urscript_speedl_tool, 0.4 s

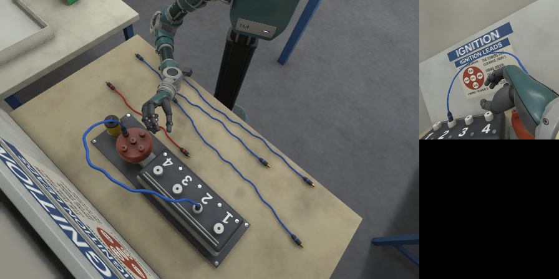R -67 700 356, 27 18 -95, -75 -58 -32, 33, tips 15 23 125, 24 71 126, 6 71 126, -10 40 66, -21 39 60. Base. Camera 930, 11 90 42, 99 -12 0

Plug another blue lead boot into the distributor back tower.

speedl(in_tool([-0.037, -0.198, 0.079, 1.23, -0.05, -1.21]), a=5)
rq_move(166)
set_thumb([0.000, 0.000, 0.000])
set_index([0.000, 0.000, 0.000])
set_middle([0.000, 0.000, 0.000])
set_ring([0.000, 0.000, 0.000])
set_little([0.000, 0.000, 0.000])
set_base([0.000, 0.000, 0.000])
